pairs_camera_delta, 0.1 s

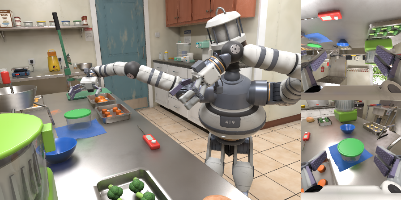R -331 -19 1097, -4 60 -80, -100 4 8, 120. L 83 -4 709, -76 65 2, 19 26 -95, 120. Camera 386, -5 -96 -27

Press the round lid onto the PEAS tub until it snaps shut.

R: position x=+0 y=-3 z=-1 rotation rx=-0.4 ry=-0.1 rz=-0.1 | L: position x=+0 y=-1 z=+0 rotation rx=+0.0 ry=+0.0 rz=+0.1
